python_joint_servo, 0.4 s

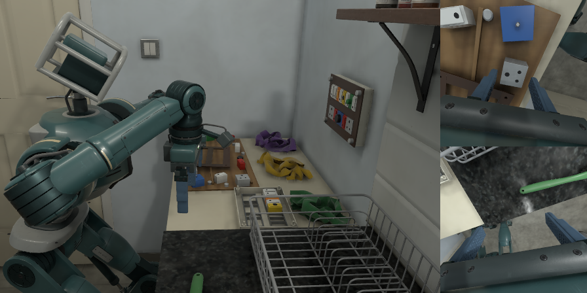R joints 130 61 -98 104 -63 111 -133, 382 -298 249, 0 0 -100, 0 -100 0, 110. L joints 90 78 -82 136 96 -95 -19, 307 284 59, 0 0 -100, -98 -21 0, 58. Torso joints 259. Base. Camera 488 -971 617, -5 93 -36, 100 6 2
right.servo_j([2.272, 1.059, -1.711, 1.822, -1.106, 1.937, -2.316])
right.gripper.move(0.110)
left.servo_j([1.576, 1.360, -1.439, 2.375, 1.673, -1.665, -0.338])
left.gripper.move(0.058)
torso.move(0.259)
base.move(0.000, 0.000, 0.000)

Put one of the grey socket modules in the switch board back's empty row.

left.servo_j([1.521, 1.364, -1.471, 2.377, 1.605, -1.615, -0.349])
left.gripper.move(0.018)
